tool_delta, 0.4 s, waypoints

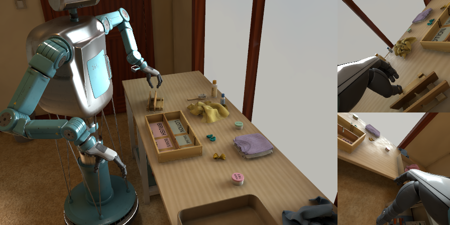R -255 761 915, 0 100 0, 98 0 -20, 96, tips 15 -12 123, 21 106 124, 4 106 125. L -115 779 1759, 7 100 0, -100 7 1, 19, tips 15 -30 124, 24 -64 125, 7 -63 125. Base. Camera 915, -2 48 87, 100 3 0

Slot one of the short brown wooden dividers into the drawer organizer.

R500500500 L484506530500500500501t500500500i500500500m500500500 B500500500
